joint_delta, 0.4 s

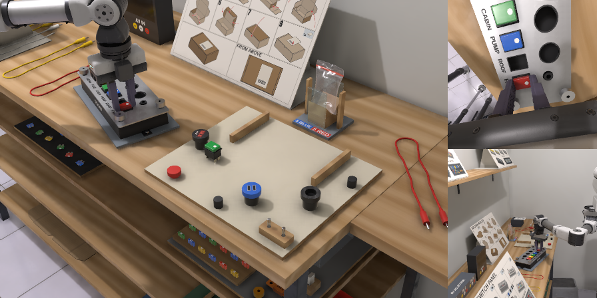R joints -74 90 85 127 87 94 55, 614 71 66, 0 0 -100, 95 -32 -1, 26. Torso joints 632. Base. Camera -36 -823 736, 59 54 -60, 66 -75 -4

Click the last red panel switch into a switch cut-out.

R507507490495486507498515 B500500500
